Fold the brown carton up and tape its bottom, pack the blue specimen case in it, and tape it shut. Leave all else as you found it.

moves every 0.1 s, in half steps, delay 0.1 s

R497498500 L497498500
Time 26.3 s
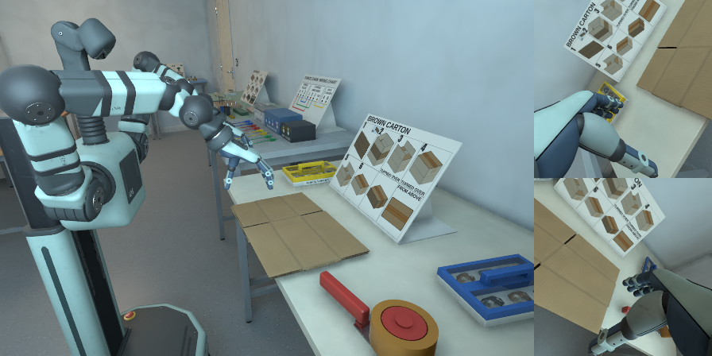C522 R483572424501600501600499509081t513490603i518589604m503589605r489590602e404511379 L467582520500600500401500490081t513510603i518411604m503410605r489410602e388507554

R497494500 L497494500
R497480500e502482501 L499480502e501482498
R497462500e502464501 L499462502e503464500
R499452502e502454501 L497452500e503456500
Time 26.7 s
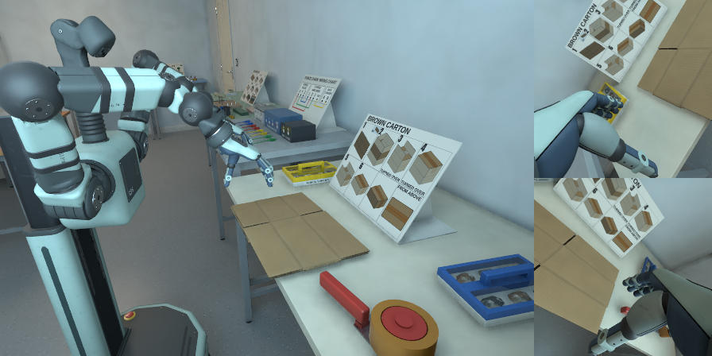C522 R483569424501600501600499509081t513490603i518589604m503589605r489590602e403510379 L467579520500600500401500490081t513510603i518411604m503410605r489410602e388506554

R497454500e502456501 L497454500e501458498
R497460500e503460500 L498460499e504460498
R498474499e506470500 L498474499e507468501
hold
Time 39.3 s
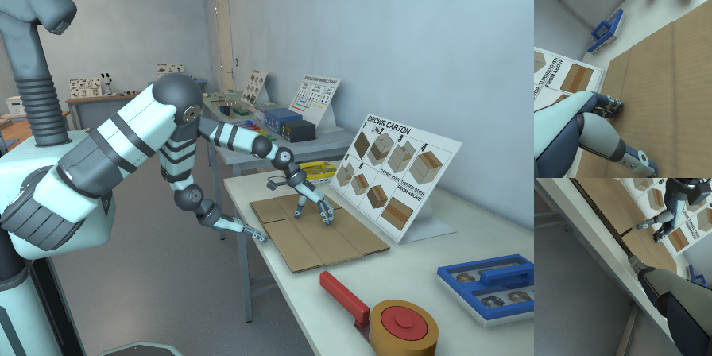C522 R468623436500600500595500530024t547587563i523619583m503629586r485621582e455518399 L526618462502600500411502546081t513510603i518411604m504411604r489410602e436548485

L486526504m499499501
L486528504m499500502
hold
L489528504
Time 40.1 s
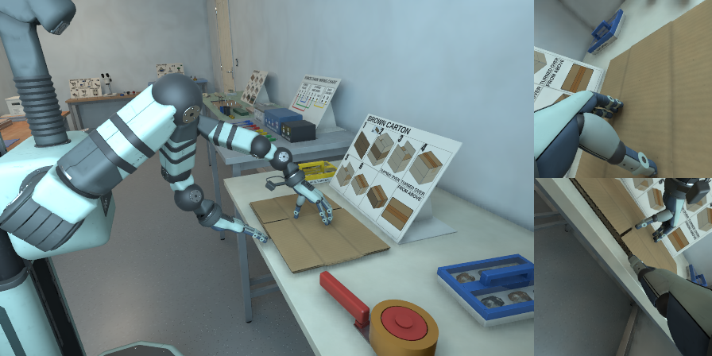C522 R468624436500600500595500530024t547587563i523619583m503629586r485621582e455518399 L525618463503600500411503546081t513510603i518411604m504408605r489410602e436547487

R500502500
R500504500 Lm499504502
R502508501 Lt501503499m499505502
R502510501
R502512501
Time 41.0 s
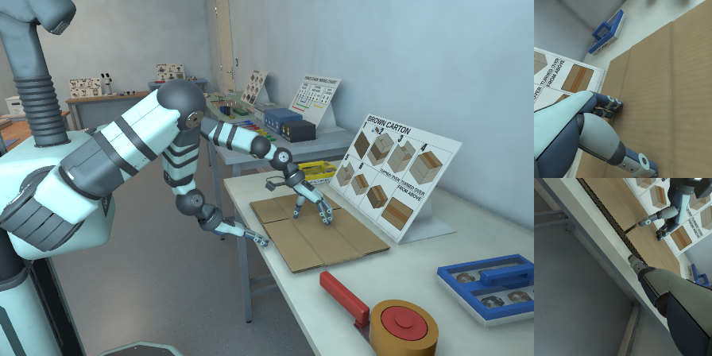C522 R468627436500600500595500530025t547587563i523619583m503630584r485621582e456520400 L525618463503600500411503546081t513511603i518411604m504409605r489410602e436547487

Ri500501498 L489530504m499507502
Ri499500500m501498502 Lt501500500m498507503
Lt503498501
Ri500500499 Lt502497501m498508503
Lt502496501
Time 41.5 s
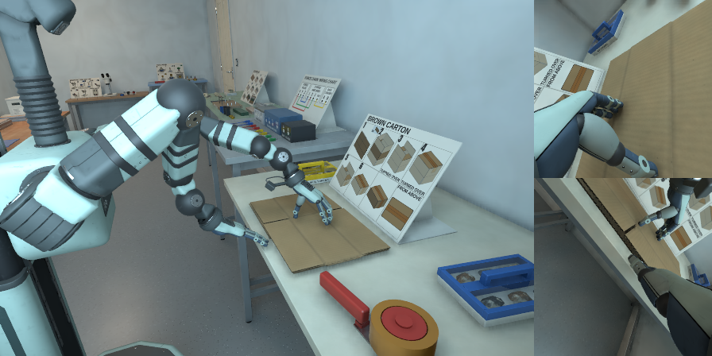C522 R468627436500600500595500530024t547587563i522618584m504629585r485621582e456520400 L525618463504600500411503546081t513511603i518411604m503408605r489410602e436547487

Ri500500499m500499502 Lt502496501m499509502
Ri501503496 L490532502t502495501m499510502
Ri501504495m500499501 Lt502495501
R502502501i501504494 Lm499511502
R504502501i500503496 Lt502496501
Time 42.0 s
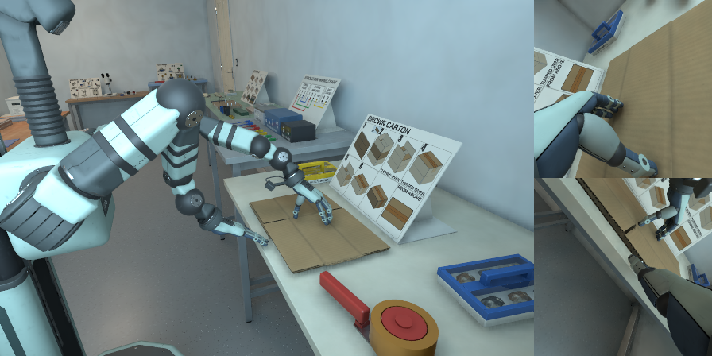C522 R468627436501600500595500530024t547587563i522618584m504629586r485621582e456520400 L525618463503600500411503546081t513510603i518411604m503408605r489410602e436547487

R507502501i500500499 Lm499512502
R510500504m500499501 Lt501497500
R512500505i500499500 Lm499513502
R510500504i500502497m500499502
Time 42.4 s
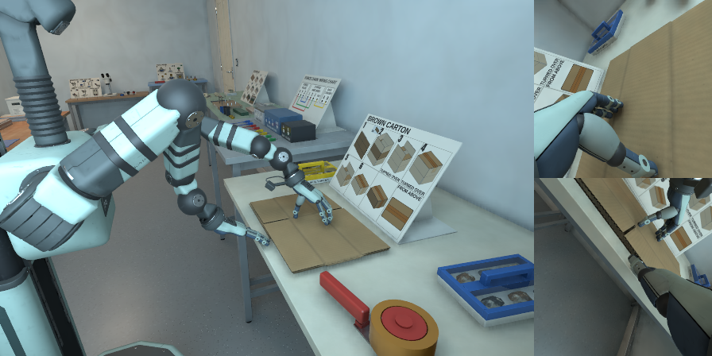C522 R470626437501600500595500530023t547587563i522617585m504628586r485621582e456521400 L525618463503600500411503546081t513510602i518411604m503408605r489410602e436548487

R510502504m500499502 Lm499514502
R512502505i500504496m500500501
R512502505i501504495 Lm499515503
R500502500
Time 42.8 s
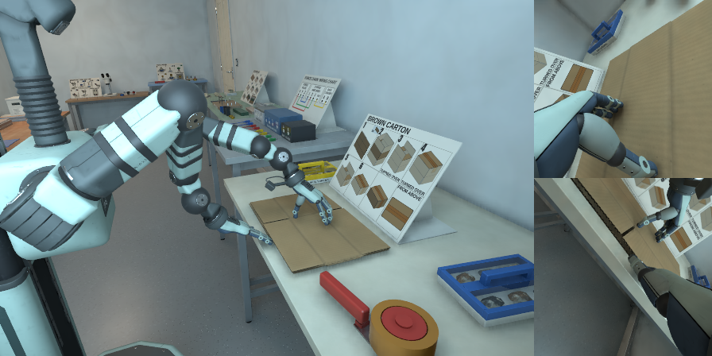C522 R472626437501600500595499530024t547587563i522618584m503628587r485621582e457521399 L525618463503600500411503546081t513510602i518411604m503408604r489410602e436548487

Rm500501499 Lt502496501m499516503
Ri500503496
R500500500m500500499 Lm499517502
hold
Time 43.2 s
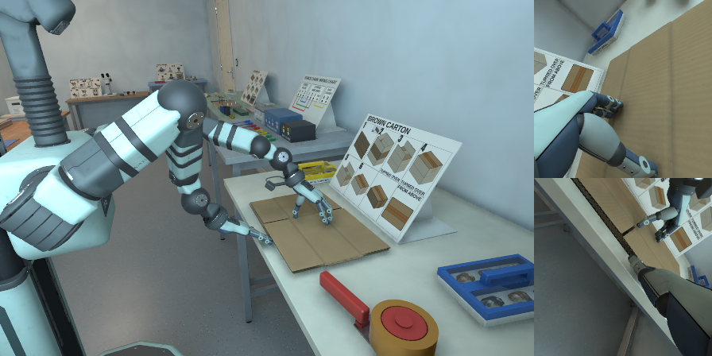C522 R472627437501600500595499530025t547587563i522620583m504629586r485621582e457521399 L525618463503600500411503546081t513511602i518411604m503408605r489410602e436548487

Ri500502498 Lm499517502
Lm499517502
Ri500502498m500501498 Lm499518503
Ri500501498
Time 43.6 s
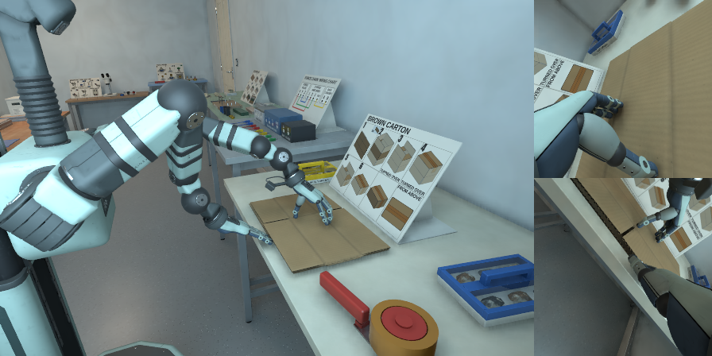C522 R472626437501600500595499530025t547587563i522622581m504628587r485621582e457521399 L525618463503600500411503546081t513511602i518411604m503409605r489410602e436548487

R500500500m500501497
R502496501500500503500m500501497
R503492500m500501497 Lm499519502
R504488501i500501498m500502496
R509482502501498496500m500502495
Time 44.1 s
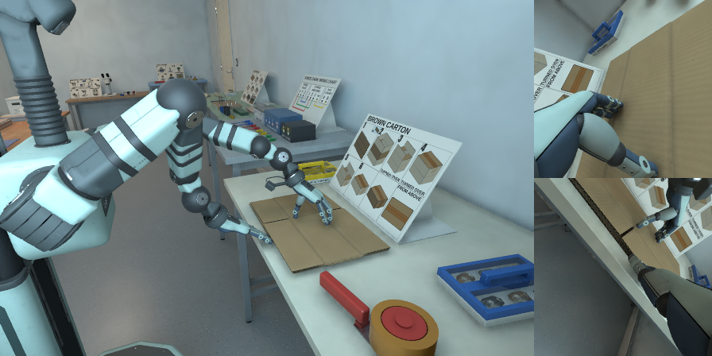C522 R472625437500600500595500530024t547587563i522620582m504627588r485621582e457520398 L525618463503600500412503546081t513511602i518411604m503409605r489410602e436547487

R516476506505498488500 Lm499519502
R530478511507500480500m500504491 Lm500520502
R541484514508500473500m500507490 Lm500520502
R551482518510500471500m500512487
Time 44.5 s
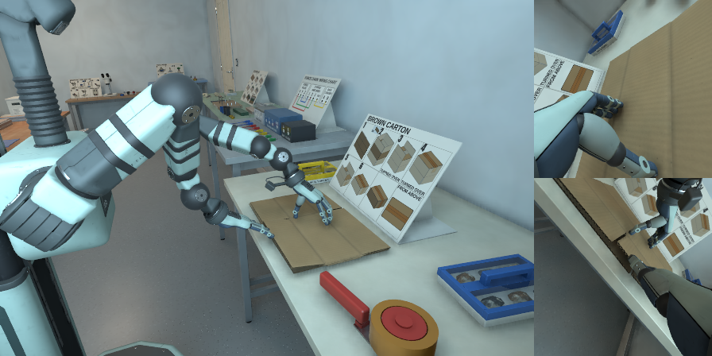C522 R474622438506600503595493531019t547587563i522619583m503618594r485621582e455518398 L525618463504600500411503546081t513510602i518411604m502410605r489410602e436548487

R554480521510500474500m501516485 L487534499
R555480519506500478500m502519484 Lm502514502
R546482517503498484500m502515488 Lm502511502
R527490508502498491500m501501501 Lt503499500m502510502
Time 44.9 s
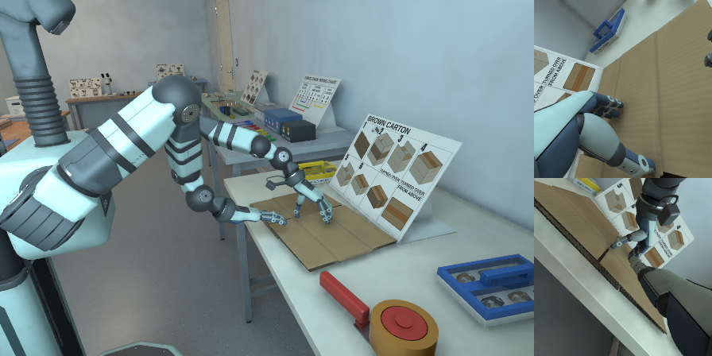C522 R485618442525597508592474529024t547587563i522619583m503628583r485621582e454519402 L526618464504600500411503545081t512507603i518411604m501417605r489410602e436548487

Rm500498504 Lm503508502
R496498499 Lm503507502
R484498494m500498504 Lm503506502
R462498485m500499502 Lt503499500m504505502
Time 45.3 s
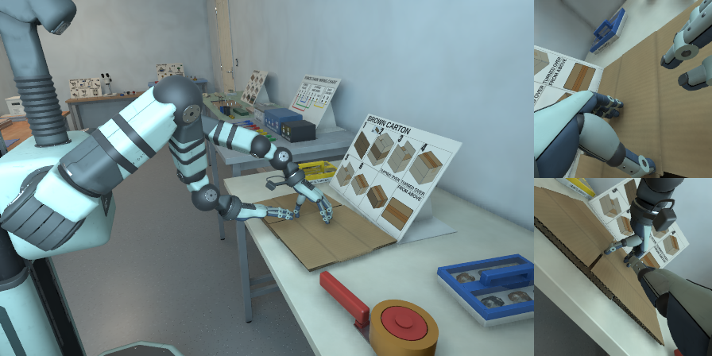C522 R488616443528595509591470530025t547587563i522619583m504630583r485621582e454519402 L526618464504600500411504545081t512507603i518411604m501416606r489410602e436547487

R446498476501502498500 Lm504504502
R459488464507500498500e489490506 Lm504503502
R484478454513496498500e508484464 Lm504502502
R522474448514494499500e527476409 Lt503500501m504501502
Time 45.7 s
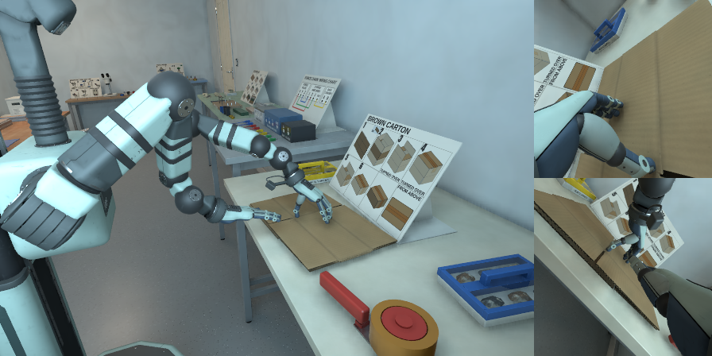C522 R479615438529595512590469529024t547587563i522619583m504629585r485621582e450517405 L525618464504600500411504545081t513506602i518411604m502415606r489410602e436547487

R552470450517492499500e532472355 Lm504501502
R561468449520492499500e524478321 L487534491t503501500m505500501
R551466449521492497500e507494314 L487534491m504499501
R541462451521490497500e495518312 Lm504498501
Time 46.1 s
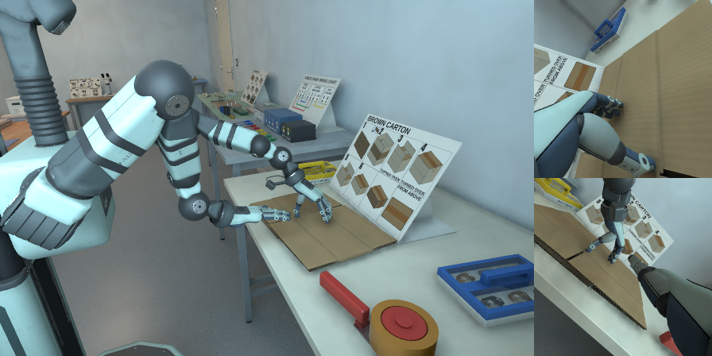C522 R488608428530592524589464529024t547587563i522619583m504629585r485621582e456512378 L525618464504600500411503545081t513506603i518411604m503415606r489410602e436547487

R534464455518490497500e486538331 Lm504497501
R526470462517492496500e482546367 Lm504496501
R516484476511496499500 Lm505495500
R507494492 Lm505494500
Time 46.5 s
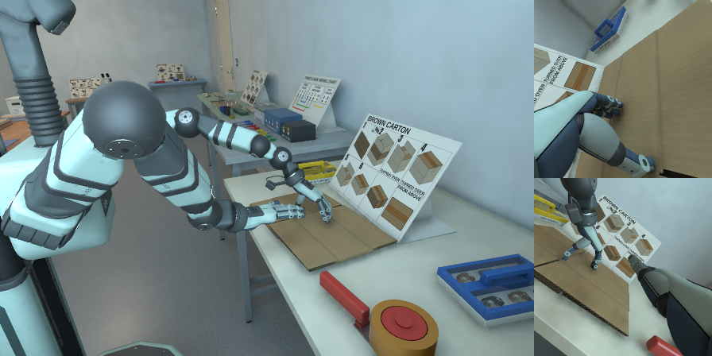C522 R496601418531587537586458528024t547587563i522619583m504629585r485621582e453518344 L525618464504600500410503544081t513506603i518411604m503415606r489410602e436547487

Lm505494500
Lm503495500
hold
Lm502495500
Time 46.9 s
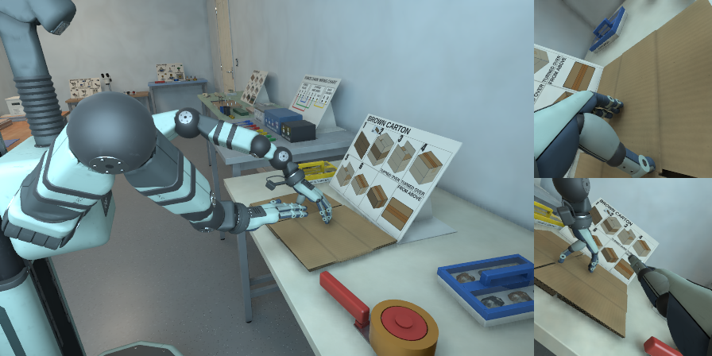C522 R496600417531587539586457527024t547587563i522619583m504629585r485621582e452519341 L525618464503600500411503545081t513506603i518411604m505412605r489410602e436547487

R501502498
R503504500 Lm502494500
hold
Lm501494500
Lt504501500
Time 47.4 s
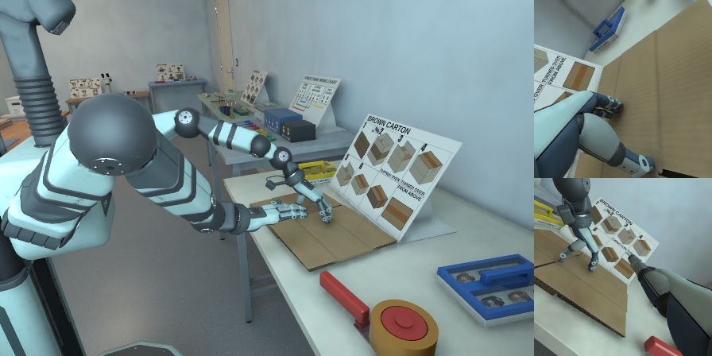C522 R496600416531587539586457527024t547587563i522619583m504629585r485621582e452519341 L525618464503600500411503545081t513506603i518411604m504411605r489410602e436547487

Lm501493500
hold
Rt503499501i500501499m500499501 L490532494499502507500m501493500
Rt516484509i499494506m500494505r500499502 Lt505501500
Rt518460525i497483515m500485513r501491508 Lm500493500
Rt500436537i496474519m500473517r502486512
Rt464423535m500472513r504475516
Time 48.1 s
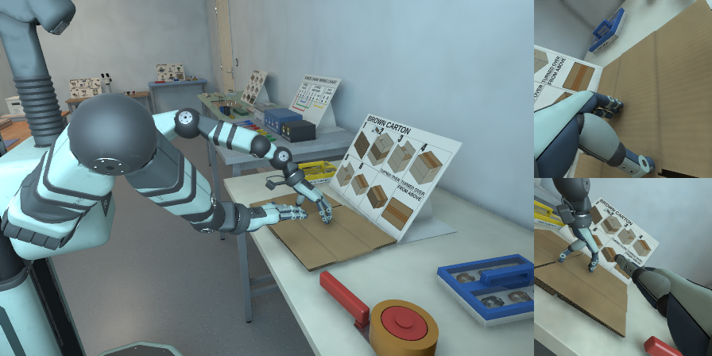C522 R496600416531587539586457527037t564565577i520609593m504619594r486617587e452519341 L525618464503600500411503545081t513506602i518411604m504411605r489410602e436547487

Rt453437520i498484508m500476508r503478512
Rt463463505m500486503
Rt483481497r501492503 Lt506501500m500494500
Rt490492497
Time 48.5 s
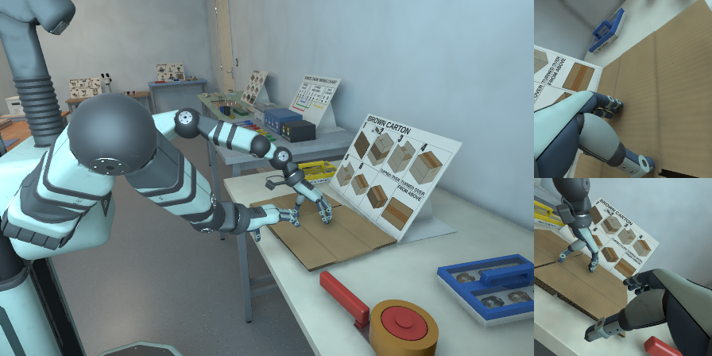C522 R496600416531587539586457527081t520495605i518590604m504591605r489593601e452519341 L525618464503600500411503546081t513506602i518411604m504410605r489410602e436547487

Rt494496499
hold
hold
Rt499500500
hold
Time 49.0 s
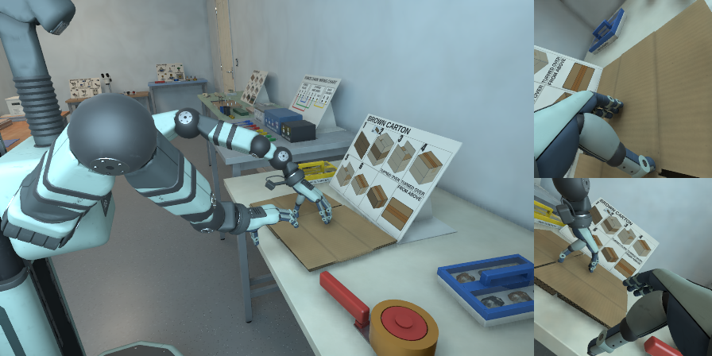C522 R496600416531587539586457527081t513489603i517589604m504590605r490590602e452519341 L525618464503600500411503546081t513506602i518411604m504410606r489410602e436547487

Lm499494499
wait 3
L488532495t505500500m500497500
Lm500498501
Lm500499501
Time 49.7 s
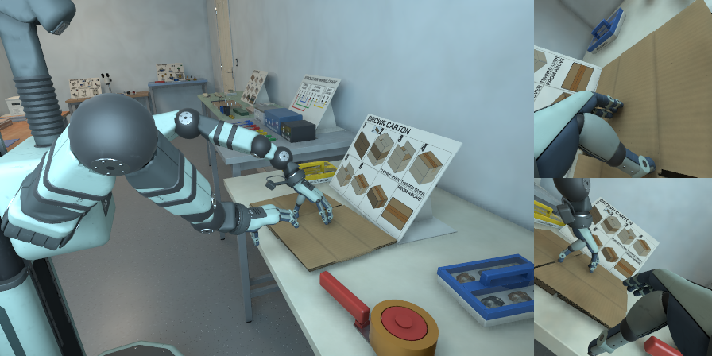C522 R497600416531587539586457527081t513489603i517589604m504590605r490590602e452519341 L525618464502600500411502546081t513506602i518411604m503407604r489410602e436548487

Lm500500501
Lm501501501
hold
Lm501502501
hold
Lm501503502
hold
Lm501504502
hold
Lt505500501m501505502
hold
Lm501506502
hold
Lm501506502
Lt504499500
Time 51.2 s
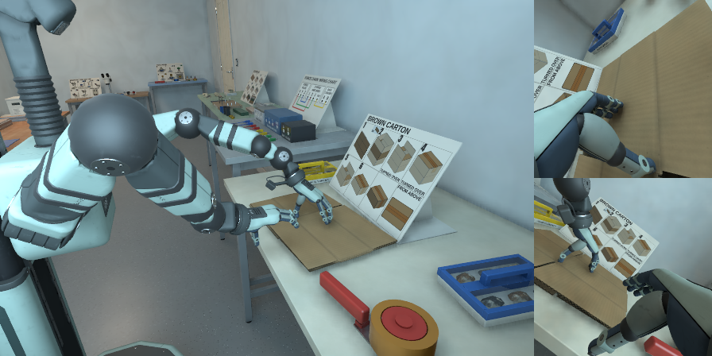C522 R497600416531587539586457527081t513489603i517589604m504590605r490590602e452519341 L525618464503600500411503546081t513507602i518411604m503408605r489410602e436547487

L487532497m501507502
hold
Lm501508501
hold
hold
Lm502509502
Lt504499500
hold
Lm502510502
Lm502511503
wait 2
Lm501512503
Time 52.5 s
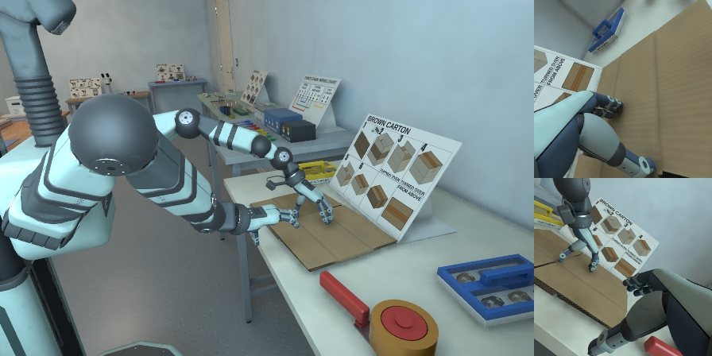C522 R497600416531587539586457527081t513489603i517589604m504590605r490590602e452519340 L525618464503600500411503545081t513508602i518411604m503408605r489410602e436547487

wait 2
Lm501512502
Lm501513502
hold
Rt506503501i500503499m499501500
Rt531523501i501508496m499508499r499503499 Lm502513502
Rt549549490i503521488m500519495r499510496
Rt543570472i504526481m500530487r497523488
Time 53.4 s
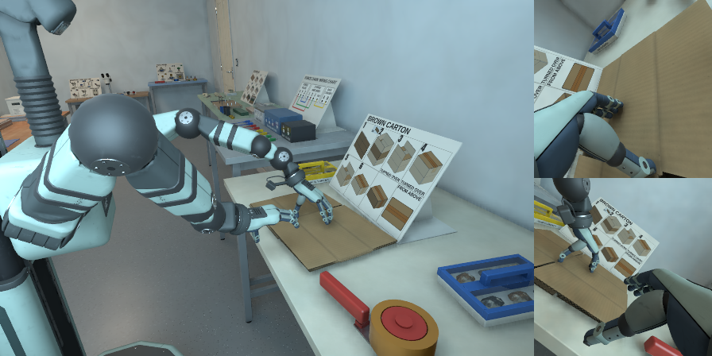C522 R497601416530587539586457527081t531499605i518594602m503594605r489592602e452519341 L525618464503600500411503546081t513508602i518411604m503409605r489410602e436547487

Rt510576460i504525479m501526486r496526483 Lm502514503
Rt490555468i503513487m500517489
Rt483530482m500509492r498510491 Lm502514502
Rt488511493m500506494r499504495
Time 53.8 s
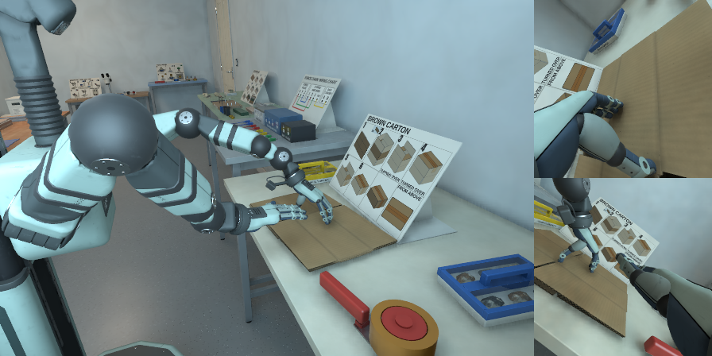C522 R497600416530587539586457527029t557580566i522618585m504624591r485619585e452519341 L525618464503600500411503546081t513508602i518411604m503409605r489410602e436547487

Rt492505498 Lm501515502
Rr500501499
hold
R495504506497500500500 L486528498
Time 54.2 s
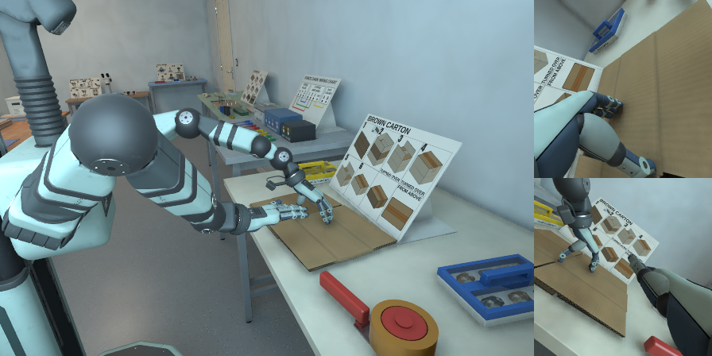C522 R497601416530587539586457527024t547587562i522618585m504629586r485622582e452519340 L525618463503600500411503546081t513508602i518411604m503409605r489410602e436547487

R484514512490498505500 L486524498
R470524525482498514500 L489516498m502515502
R455534535474500520500 L491508498501498508500
R447540542467500522500 L499506502501494508500
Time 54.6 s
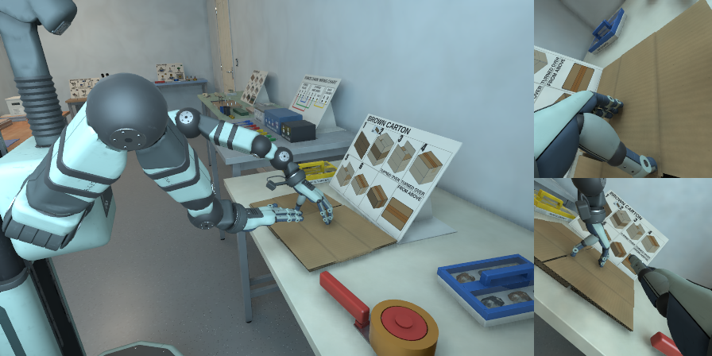C522 R492604420524592532588466532023t546588562i523618585m504629586r485622582e453514350 L526618463503600500411503545081t515507602i518411604m503411605r489410602e436547487

R445542542467500522500 L512508505501488511500t499501501
R447542539467502522500 L514514505501486511500t497503501
R450544539470502522500 L507522504t497503501m499505501
R461544535477500517500 L499528507503494505500t498502500m497499501
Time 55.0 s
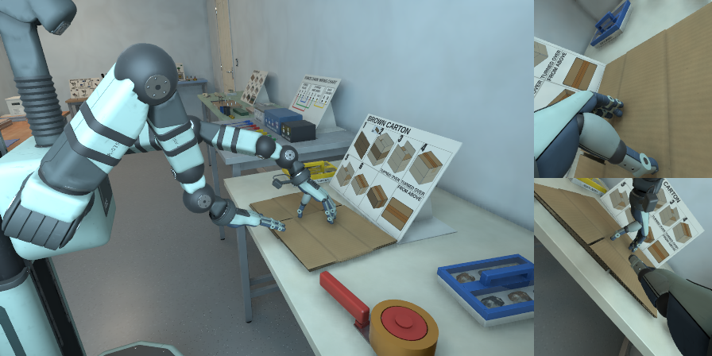C522 R480614428508599509592489538023t546588562i523618585m504629586r485622582e449506382 L529617462499600499408500540080t514509603i518411604m507423606r489410602e437552481

R479544524485498511500 L495530509m497496501
R494542513 L494532510m496494501
R505534507497500503500 Lm495492501
R507522504 Lm494487502
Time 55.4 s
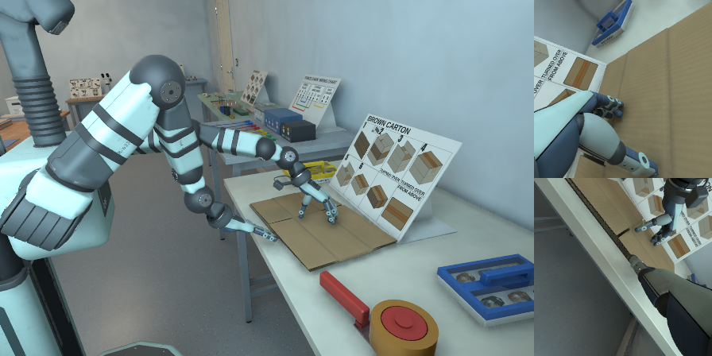C522 R475623432501600500592499539023t546588562i523618585m504629586r485622582e449510396 L529618462501600499408501539080t513510603i518411604m507424604r489410602e438554480

Lm494484502
R502502501 Lm495483502
Lm494482501
Lm494481500
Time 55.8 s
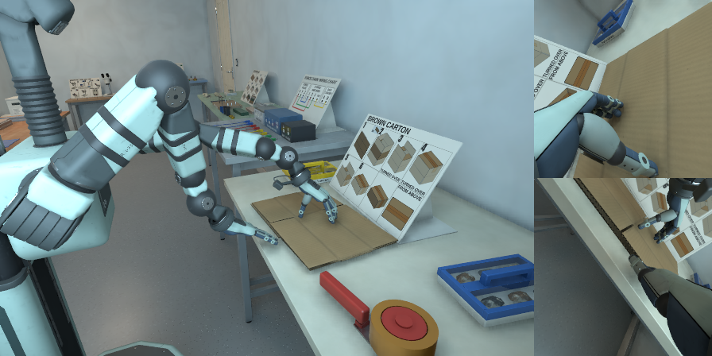C522 R475625433500600500592500539023t546588562i523618585m504629586r485622582e451512398 L529618463501600499408501539081t513510603i518411604m505421605r489410602e437554480

Lm493481499
Lm494482498
R504502501 Lm495483497
hold
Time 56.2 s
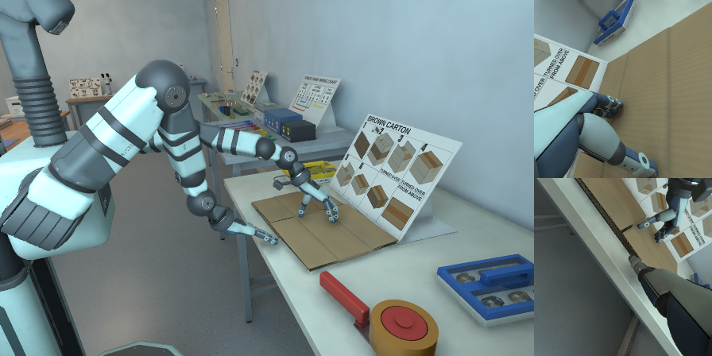C522 R476625433500600500592500539023t546588562i523618585m504629586r485622582e451512398 L529618464501600500408501538081t513510603i518411604m501406605r489410602e437554481

R503500500 Lm498495499
Lt499499500m498502501
Lm499505502
L490522499501500508500m500508503
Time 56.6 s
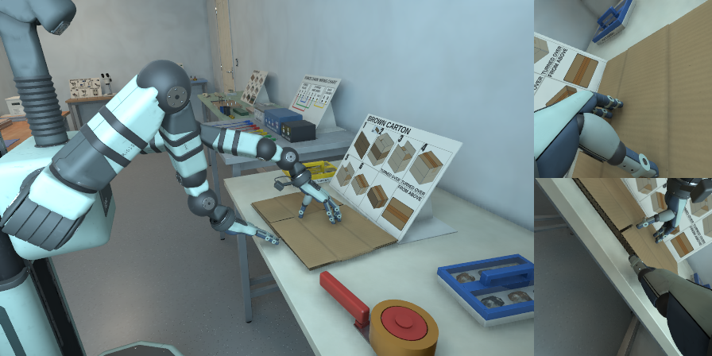C522 R476625433500600500592500539023t546588562i523618585m504629586r485622582e451512398 L530619464500600500407500538081t513511603i518410604m499397602r489410602e438554480

L490526499t499498501m501510503
L490528499t499497501m501512504
Lm502514504
L487530499m502516504
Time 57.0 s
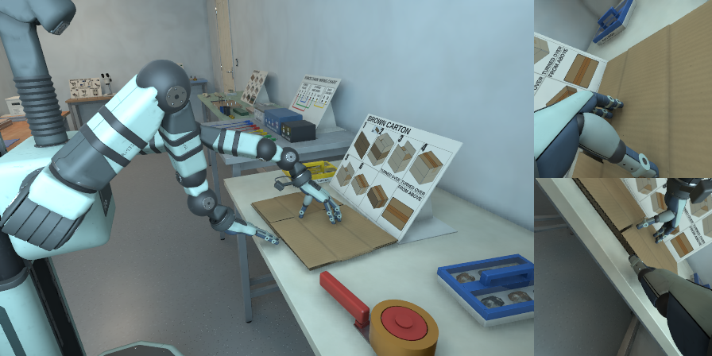C522 R476624433500600500592500539023t546588562i523618585m504629586r485622582e451512398 L530619464501600499407501538081t513512603i518411604m499398602r489410602e438555480

L484532500t499496501m503519504
Lt499494502m503520505
L480532501t500493502m504522504
L477532501t500492502m504524504
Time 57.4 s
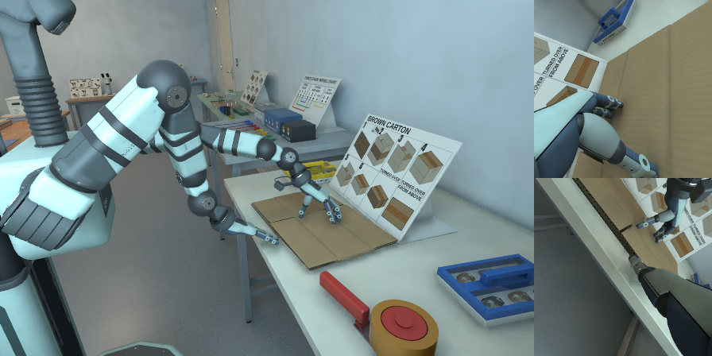C522 R476625433500600500592500539023t546588562i523618585m504629586r485622582e451512398 L530619464501600499407501538081t513512603i518411604m500400603r489410602e438554480

L477532501t500492502m504525504
R500500500 L479532503m504525504
Lt500493502m503526503
Lm503527503
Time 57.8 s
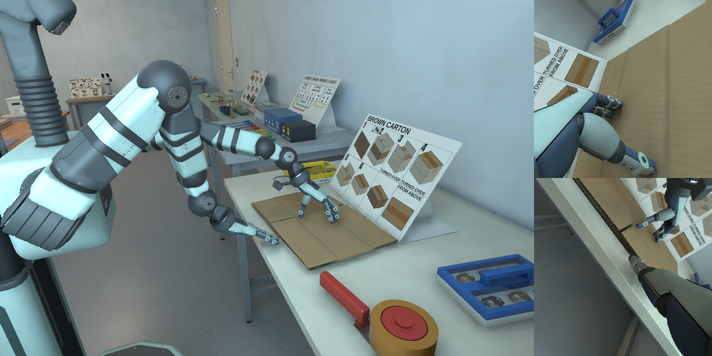C522 R476625433500600500592500539023t546588562i523618585m504629586r485622582e451512398 L529618464501600500407501538081t513508604i518410604m503404603r489410602e437552482

Lm502527503
Lt500494501m502527503
Lm501528502
R502502501 Lm501528502
R502504504 Lm501528502
R505506507 Lt500495501
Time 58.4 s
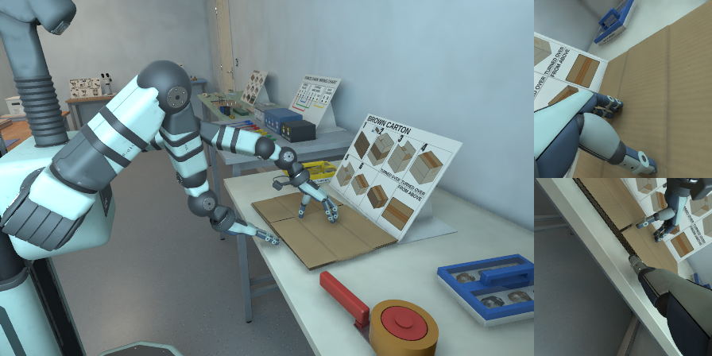C522 R476625433500600500592500539023t546588562i523618585m504629586r485622582e451512398 L529618464502600500407502538081t513508604i518411604m504408604r489410602e437552482

R503506508 Lt500495501m500527502
R505506507 L482536500m500527502
R506506508 Lt500496500
R508504507 Lt500497500
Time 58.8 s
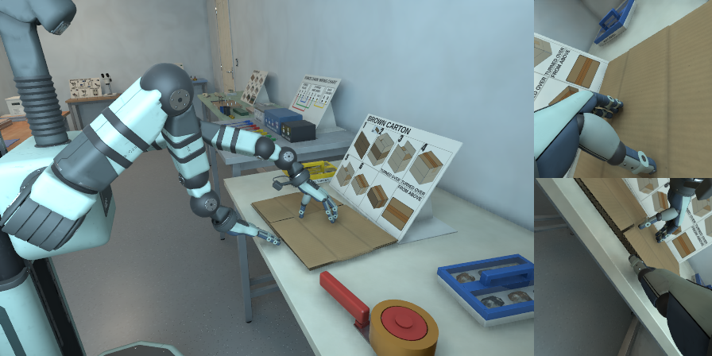C522 R477626434500600500592500539023t546588562i523618585m504629586r485622582e451514399 L529618464502600499407502538081t513507604i518411604m504410605r489410602e437552483

R509502505 L480536501t500499499
R509502505 Lt500499500m500526502
R509500505
R509500505
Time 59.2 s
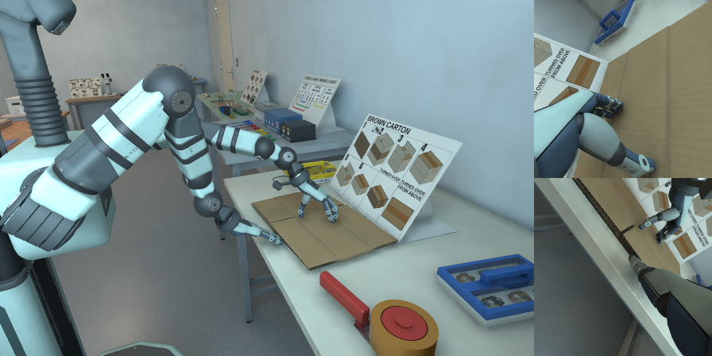C522 R479627435500600500592500539024t546588562i523618585m504629585r485622582e452514399 L529618464502600499408503538081t513508603i518411604m504411605r489410602e437551483

R510500506i500503496
R497502500
Lm501526502
Ri500502497 Lt501499500
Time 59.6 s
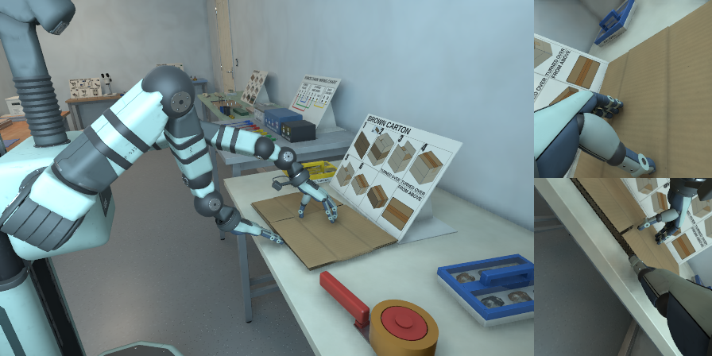C522 R479626435501600500592499539024t546588562i522618584m504629586r485622582e452515399 L529618464503600499408503538081t512507603i518411604m503411605r489410602e437552483

R502500501 Lt501499500
Lm500524502
hold
Lt501499500
Lm500523501
hold
R502496501501500498500
R504494501504500495500
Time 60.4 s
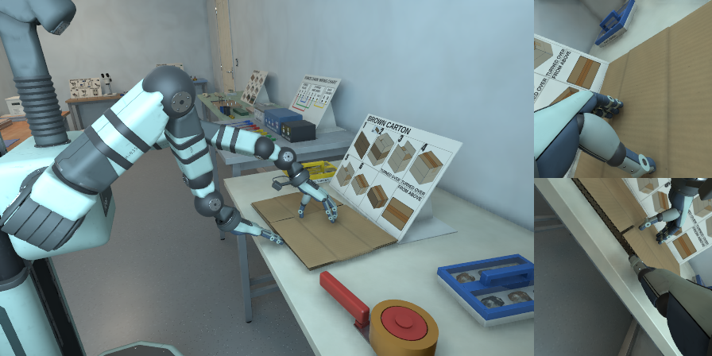C522 R479626435500600500592500539023t546588562i522618584m504629586r485622582e452515399 L529618464503600499408503538081t513507603i518411604m503412606r489410602e437551483

R506494502505500488500m500500499 Lm501522501
R509496502509500481500
R512498505511500475500 Lm501521501
R512500505510500474500m499504496r500501499
